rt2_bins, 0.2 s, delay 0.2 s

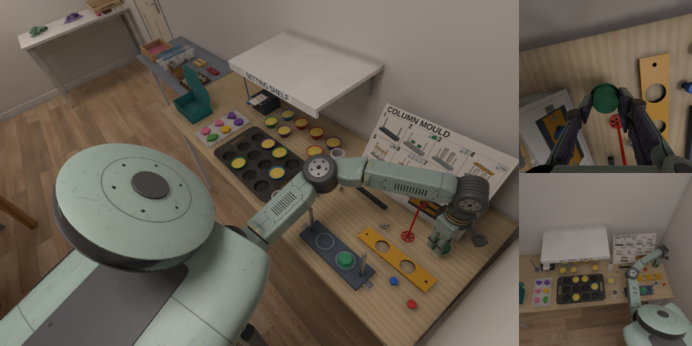R 625 -469 893, 1 0 -100, -85 52 -1, 42. Base. Camera 51 -365 1764, 49 48 -73, 54 -82 -18

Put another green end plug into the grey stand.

0 112 159 134 130 128 128 186 128 128 128
